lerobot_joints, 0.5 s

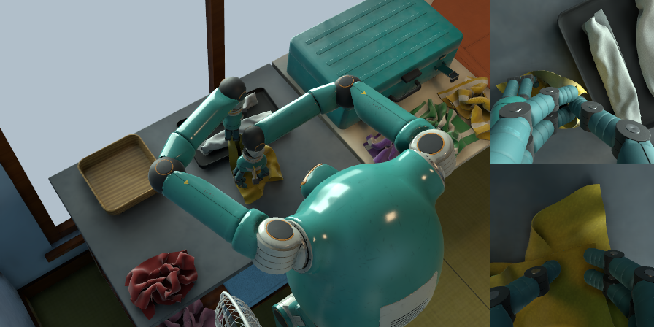R joints 87 19 -85 87 77 -76 18, 394 67 800, 0 2 -100, 36 93 2, 22, tips 0 -20 146, 12 19 147, -12 19 147. L joints 88 45 -65 97 -96 91 39, 486 80 958, 8 -4 -100, 86 -51 9, 0, tips 0 5 146, 12 -3 147, -12 -4 147. Torso joints 475. Base. Camera -393 620 2466, 43 -29 -85, -53 -85 2
{"right_j1.pos": 86.6, "right_j2.pos": 19.3, "right_j3.pos": -84.9, "right_j4.pos": 87.4, "right_j5.pos": 77.2, "right_j6.pos": -75.7, "right_j7.pos": 18.4, "right_grip.pos": 17, "right_thumb_x.pos": 0.0, "right_thumb_y.pos": -20.0, "right_thumb_z.pos": 145.9, "right_index_x.pos": 11.5, "right_index_y.pos": 19.2, "right_index_z.pos": 147.1, "right_middle_x.pos": -11.5, "right_middle_y.pos": 18.9, "right_middle_z.pos": 147.1, "left_j1.pos": 87.8, "left_j2.pos": 44.8, "left_j3.pos": -65.1, "left_j4.pos": 96.8, "left_j5.pos": -96.1, "left_j6.pos": 90.8, "left_j7.pos": 38.7, "left_grip.pos": 0, "left_thumb_x.pos": 0.0, "left_thumb_y.pos": 5.2, "left_thumb_z.pos": 146.1, "left_index_x.pos": 11.5, "left_index_y.pos": -2.8, "left_index_z.pos": 146.7, "left_middle_x.pos": -11.5, "left_middle_y.pos": -3.6, "left_middle_z.pos": 147.5, "t1.pos": 474.9, "forward.pos": 0.0, "left.pos": 0.0, "turn_left.pos": 0.0}

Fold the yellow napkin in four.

{"right_j1.pos": 86.4, "right_j2.pos": 19.1, "right_j3.pos": -85.1, "right_j4.pos": 87.0, "right_j5.pos": 77.0, "right_j6.pos": -75.5, "right_j7.pos": 18.2, "right_grip.pos": 18, "right_thumb_x.pos": 0.0, "right_thumb_y.pos": -20.0, "right_thumb_z.pos": 144.7, "right_index_x.pos": 11.5, "right_index_y.pos": 19.1, "right_index_z.pos": 147.1, "right_middle_x.pos": -11.5, "right_middle_y.pos": 19.5, "right_middle_z.pos": 145.9, "left_j1.pos": 87.8, "left_j2.pos": 44.8, "left_j3.pos": -65.0, "left_j4.pos": 96.8, "left_j5.pos": -96.1, "left_j6.pos": 90.8, "left_j7.pos": 38.7, "left_grip.pos": 0, "left_thumb_x.pos": 0.0, "left_thumb_y.pos": -21.6, "left_thumb_z.pos": 129.5, "left_index_x.pos": 11.5, "left_index_y.pos": 18.2, "left_index_z.pos": 135.2, "left_middle_x.pos": -11.5, "left_middle_y.pos": 19.5, "left_middle_z.pos": 134.8, "t1.pos": 474.8, "forward.pos": -0.1, "left.pos": 0.0, "turn_left.pos": 0.0}
